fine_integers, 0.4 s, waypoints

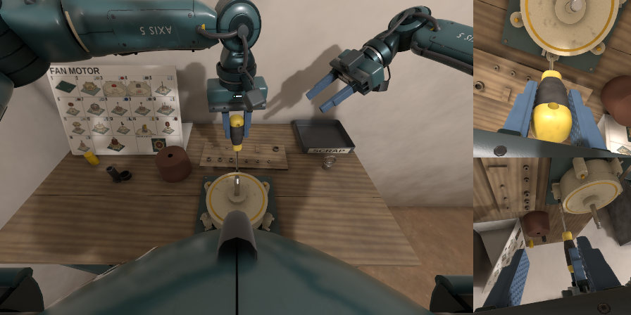R 507 -205 255, -20 72 -66, -97 -26 1, 52. L 426 0 220, 1 0 -100, -9 100 0, 32. Base. Head 0 49. Camera 107 0 491, 66 0 -75, 0 -100 0
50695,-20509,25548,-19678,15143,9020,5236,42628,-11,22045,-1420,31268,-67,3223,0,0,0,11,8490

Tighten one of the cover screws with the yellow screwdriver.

50737,-20491,25478,-19681,15155,9027,5236,42659,305,21542,3801,31170,311,31,-9,-4,0,16,8487
